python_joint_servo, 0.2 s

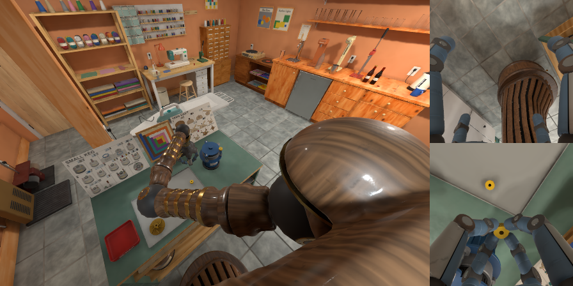R joints -45 60 92 88 -60 -88 -30, 699 -260 973, -1 0 -100, 97 -25 -1, 21, tips 0 -20 178, 20 0 178, 1 20 178, -20 0 178. L joints 2 -48 51 122 35 -87 150, 49 564 866, 0 0 -100, 97 23 0, 195, tips 0 110 179, 110 0 179, 0 -110 179, -110 0 179. Torso joints 545. Base. Head -36 46. Camera 98 -44 1791, 56 -41 -72, -59 -81 0
right.servo_j([-0.783, 1.043, 1.609, 1.541, -1.048, -1.531, -0.524])
right.gripper.move(0.021)
right.move_thumb(0.000, -0.020, 0.178)
right.move_index(0.020, 0.000, 0.178)
right.move_middle(0.001, 0.020, 0.178)
right.move_ring(-0.020, 0.000, 0.178)
left.servo_j([0.029, -0.842, 0.885, 2.122, 0.617, -1.511, 2.619])
left.gripper.move(0.195)
left.move_thumb(0.000, 0.110, 0.179)
left.move_index(0.110, 0.000, 0.179)
left.move_middle(0.000, -0.110, 0.179)
left.move_ring(-0.110, 0.000, 0.179)
torso.move(0.545)
base.move(0.000, 0.000, 0.000)
head.move(-0.629, 0.800)

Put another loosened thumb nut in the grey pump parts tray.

right.servo_j([-0.791, 1.029, 1.680, 1.425, -1.046, -1.403, -0.181])
right.gripper.move(0.006)
right.move_thumb(0.000, -0.010, 0.173)
right.move_index(0.008, -0.001, 0.171)
right.move_middle(0.001, 0.008, 0.171)
right.move_ring(-0.008, 0.000, 0.171)
left.servo_j([0.029, -0.842, 0.884, 2.119, 0.616, -1.508, 2.618])
torso.move(0.547)
